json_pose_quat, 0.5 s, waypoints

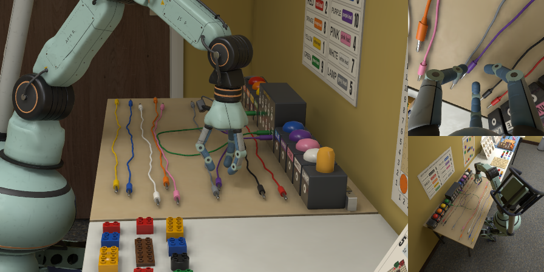R 283 -439 786, -3 1 -100, 96 -28 -4, 36, tips 0 -26 147, 22 13 147, -23 13 147. Base. Camera -371 -1710 1292, 41 86 -29, 90 -43 1
{"arm": {"position": [0.283, -0.439, 0.786], "rotation": [0.015, -0.801, -0.598, 0.009], "gripper": 0.036, "thumb": [0.000, -0.026, 0.147], "index": [0.022, 0.013, 0.147], "middle": [-0.023, 0.013, 0.147]}, "base": [0.000, 0.000, 0.000]}

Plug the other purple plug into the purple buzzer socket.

{"arm": {"position": [0.274, -0.438, 0.762], "rotation": [0.017, -0.811, -0.584, 0.008], "gripper": 0.037, "index": [0.023, 0.013, 0.147], "middle": [-0.023, 0.014, 0.147]}}
